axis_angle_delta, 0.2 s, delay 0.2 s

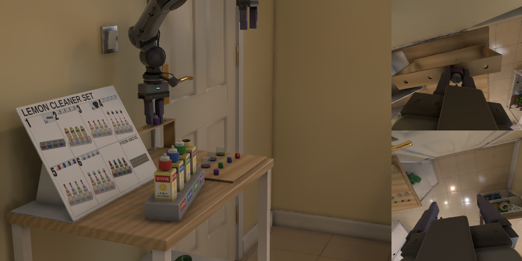R 348 -394 410, 0 0 -100, 0 -100 0, 94. L 482 130 126, 0 0 -100, -40 -92 0, 30. Base. Camera -477 1834 505, 42 -88 -21, -90 -43 -1

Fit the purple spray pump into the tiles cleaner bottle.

left position: 0.0 0.0 4.3; rotation: -0.41 -0.91 0.01 0.1; gripper: 1.3
base: 0.0 0.0 0.0
